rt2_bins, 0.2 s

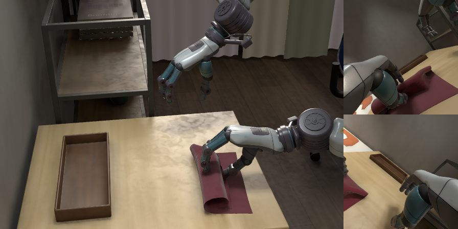R 662 84 118, 13 6 -99, 92 37 14, 79, tips 22 8 153, 30 108 154, 6 108 155. L 578 312 40, 59 7 -80, -80 -8 -60, 34, tips 21 -30 153, 30 -85 155, 6 -85 154. Camera 615 1312 757, 6 -87 -49, -100 -6 -2

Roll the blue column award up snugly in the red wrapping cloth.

0 128 128 128 128 128 128 85 128 128 128 128 128 128 128 128 128 122 127 138 127 134 129 190 128 128 128 128 128 128 128 128 128
